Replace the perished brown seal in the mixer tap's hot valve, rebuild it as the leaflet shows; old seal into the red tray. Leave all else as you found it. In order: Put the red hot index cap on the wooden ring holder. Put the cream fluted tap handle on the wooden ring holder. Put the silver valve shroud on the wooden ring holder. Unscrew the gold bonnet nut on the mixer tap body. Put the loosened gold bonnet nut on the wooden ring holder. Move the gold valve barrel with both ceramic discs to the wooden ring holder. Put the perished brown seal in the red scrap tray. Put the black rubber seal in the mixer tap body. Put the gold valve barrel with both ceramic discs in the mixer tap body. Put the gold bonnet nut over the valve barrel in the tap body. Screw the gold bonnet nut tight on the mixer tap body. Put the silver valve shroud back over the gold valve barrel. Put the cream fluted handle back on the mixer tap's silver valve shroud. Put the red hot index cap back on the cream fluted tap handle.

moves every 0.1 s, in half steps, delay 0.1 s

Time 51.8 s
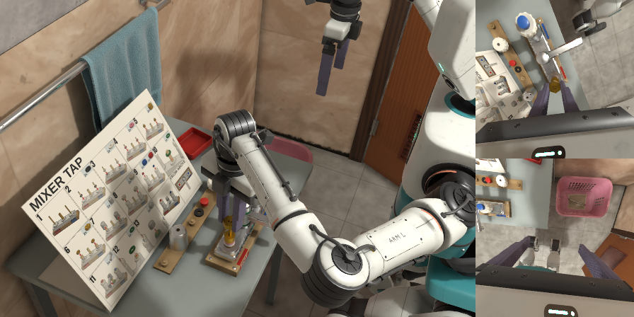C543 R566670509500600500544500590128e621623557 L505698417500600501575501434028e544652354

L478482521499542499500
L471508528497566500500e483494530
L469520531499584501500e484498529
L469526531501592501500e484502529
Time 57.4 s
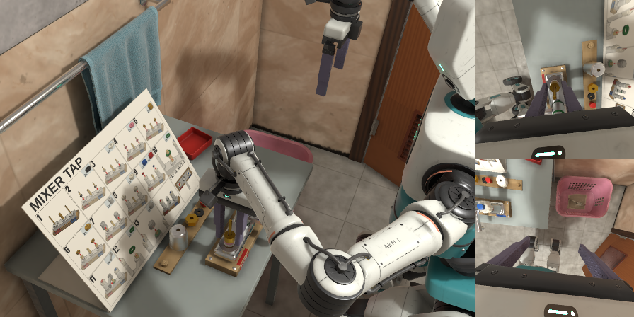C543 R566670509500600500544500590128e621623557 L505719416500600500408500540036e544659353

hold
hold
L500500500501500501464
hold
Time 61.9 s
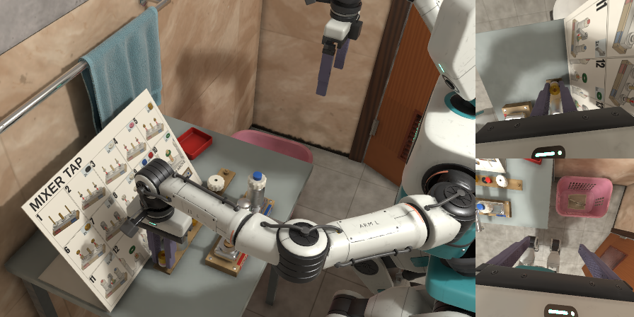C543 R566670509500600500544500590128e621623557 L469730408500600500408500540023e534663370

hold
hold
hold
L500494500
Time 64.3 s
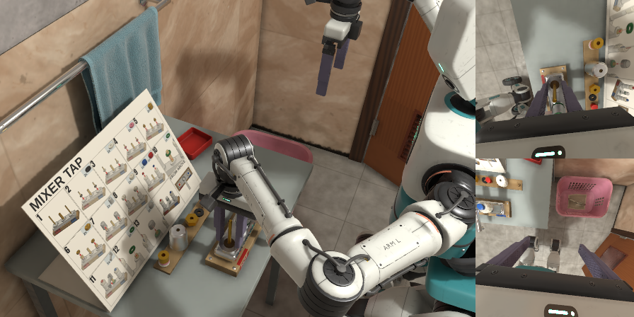C543 R566670509500600500544500590128e621623557 L505721416500600500408500540035e544660352

L500504500
hold
L500500500500500500465
hold
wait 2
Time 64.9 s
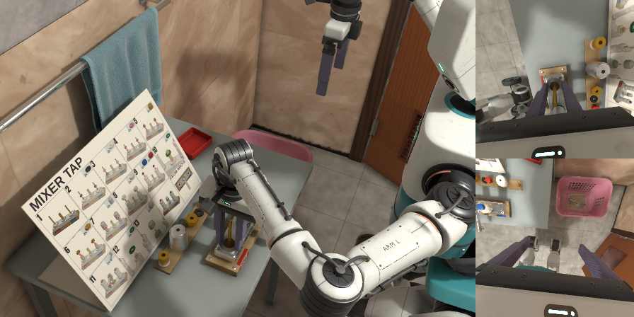C543 R566670509500600500544500590128e621623557 L505721416500600500408500540035e544661352

hold
hold
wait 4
L500484500
L500464500
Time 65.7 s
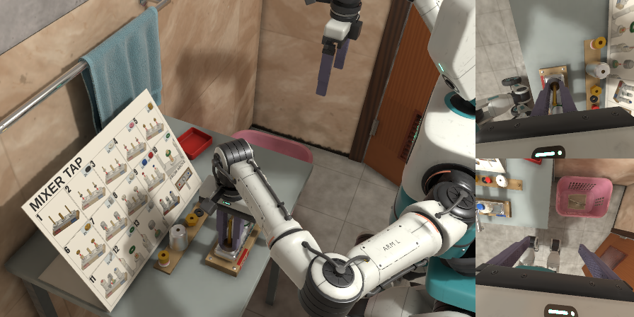C543 R566670509500600500544500590128e621623557 L505720416500600500408500540023e544660352

L500440500
L500422500e497472509
L500416500e496468513
L499420507501498499500e492468520
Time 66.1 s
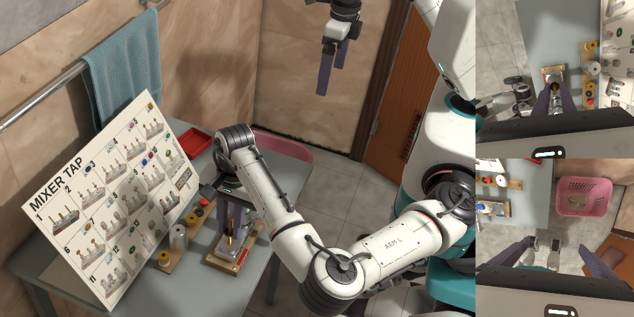C543 R566670509500600500544500590128e621623557 L505704416500600500408500540023e543655354

L489448541506484497500
L479476581508468497500
L474500601511458497500
L471510607514456500500
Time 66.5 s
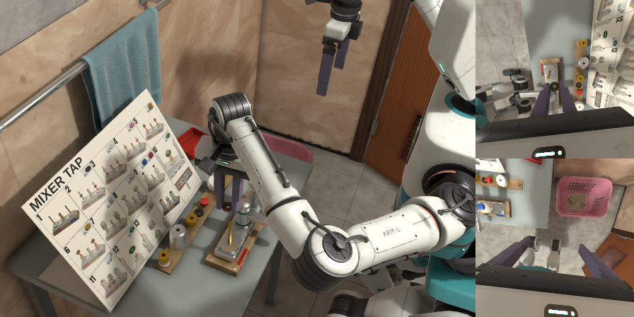C543 R566670509500600500544500590128e621623557 L502697428502600505403501525023e538651365

L468514607516456501500
L467518609516456501500
L467518609516454501500e482498563
L467520606516454504500e486498558
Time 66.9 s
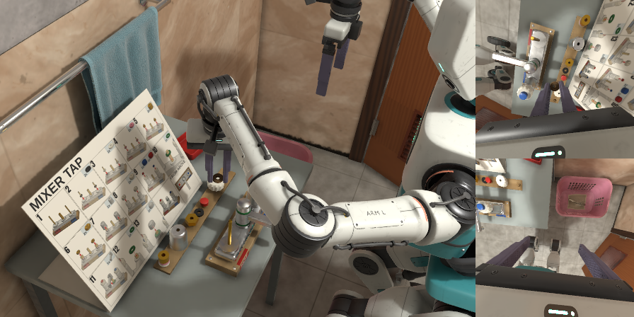C543 R566670509500600500544500590128e621623557 L496700452500599515400501491023e532651380

L467520606516456507500e487500564
L467522606516456507500
L465524605514456508500
L464526603512456508500
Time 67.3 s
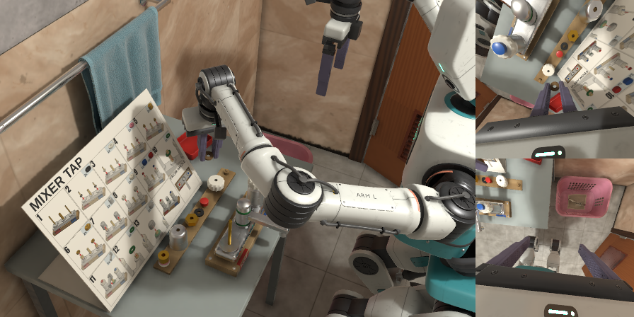C543 R566670509500600500544500590128e621623557 L489705475490597523409501459023e530652395

L464528603513456509500
L464530603512456511500
L464532600512458511500
L467534595510460512500
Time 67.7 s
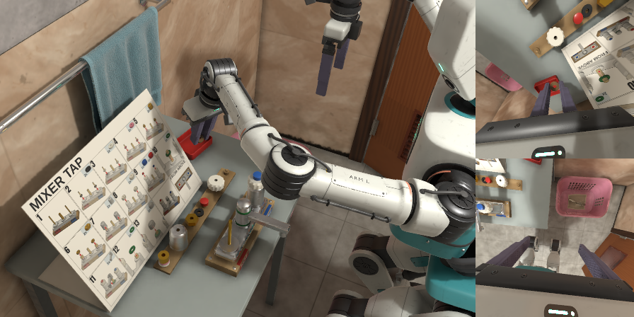C543 R566670509500600500544500590128e621623557 L481712500475593525430501428023e532655416

L471536575509468511500
L479532552506478508500
L488520524503488506500
hold
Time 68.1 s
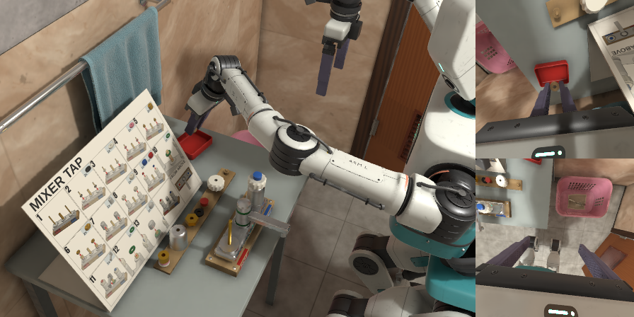C543 R566670509500600500544500590128e621623557 L477718512466591524444501417023e536659430

hold
hold
L500522500e500502500
L501544501
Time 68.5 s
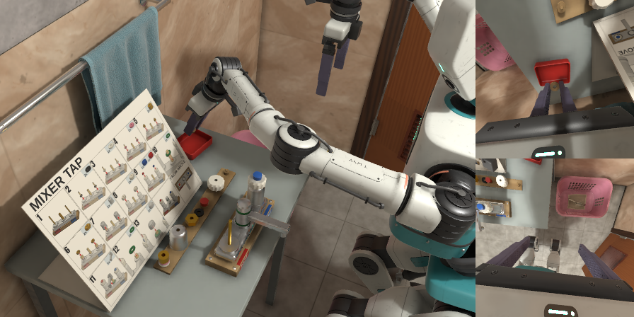C543 R566670509500600500544500590128e621623557 L476719512465591524444500417023e536659430

L501556501
L503556500
L501540499
L500522500
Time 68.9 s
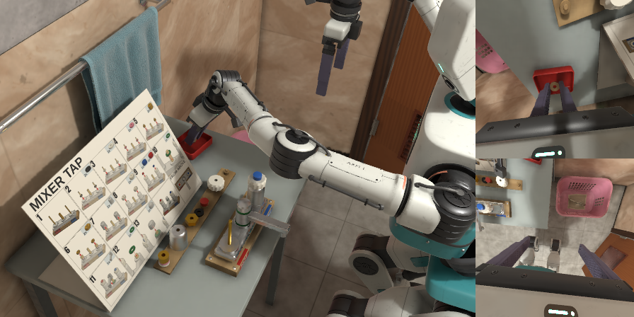C543 R566670509500600500544500590128e621623557 L477730512465591524444500417023e535664429

L499508499
hold
hold
L500500500
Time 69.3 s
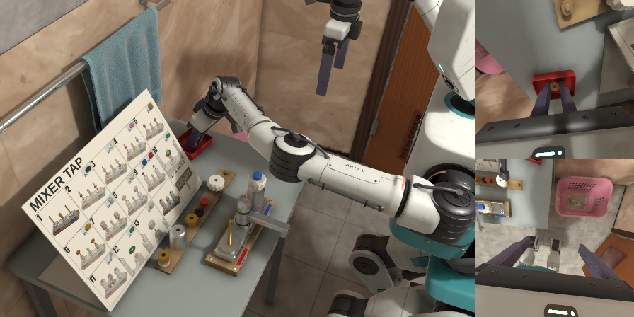C543 R566670509500600500544500590128e621623557 L477732512465591524444500417023e535665429

L500500500500500500514
L500500500500500500507
hold
hold
hold
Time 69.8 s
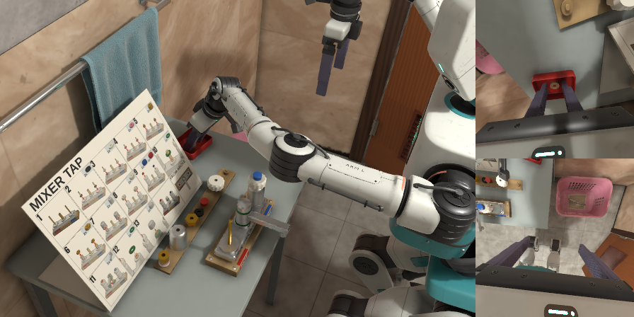C543 R566670509500600500544500590128e621623557 L477732512465591524444500417030e535665429

hold
L500496500
L500472500
L504448498500502500504
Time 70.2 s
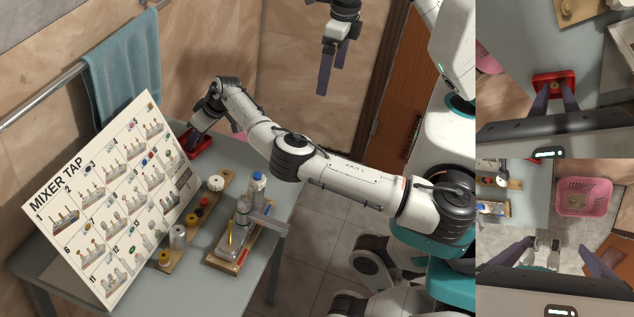C543 R566670509500600500544500590128e621623557 L477730512465591524444500417030e535664429

L522434485497516497500
L544436465494532492500e482456443
L554452439490546488500
L555472417485556486500
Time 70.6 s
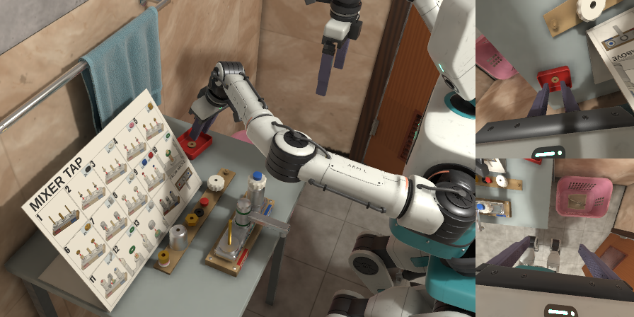C543 R566670509500600500544500590128e621623557 L485717504474593526428500431034e532656418

L545488405484562488500
L532496396483564489500
L519504392480564489500
L509508391478564491500
